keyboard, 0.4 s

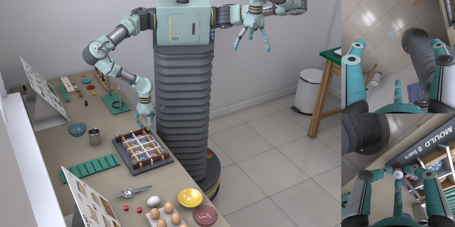R -134 1138 1556, 0 100 0, -62 0 -79, 30, tips 0 -23 147, 20 11 146, -19 12 146. L 358 694 1564, 0 100 0, -93 0 -37, 142, tips 0 82 147, 71 -41 147, -71 -41 147. Base. Camera 1200, 0 56 83, 100 1 0

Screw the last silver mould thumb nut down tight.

R> s1 q47 L> d1
